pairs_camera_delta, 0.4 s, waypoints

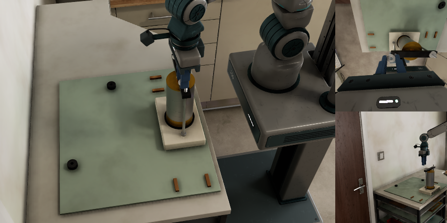R 38 -80 1075, 0 65 76, -25 -74 63, 22. Base. Camera 1059, 0 -65 -76

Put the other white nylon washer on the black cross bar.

position x=+8 y=-21 z=+2 rotation rx=+0.3 ry=+0.2 rz=-0.1 grip=-22 | base forward=+0 left=+0 turn_left=+0.0
